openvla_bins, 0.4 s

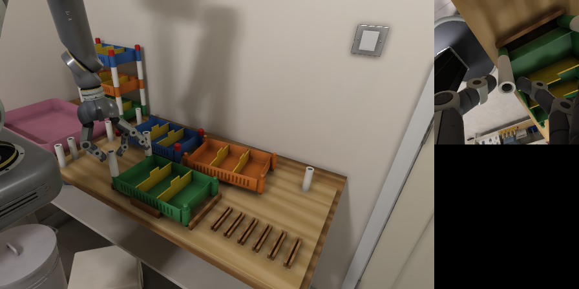R -332 24 858, 11 90 42, 88 -28 37, 29, tips 0 -27 175, 30 111 168, 0 25 178, -30 104 171. Camera 1422, 3 -87 -50

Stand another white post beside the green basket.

134 99 111 128 126 127 62 128 126 128 128 135 122 128 129 128 128 137 121
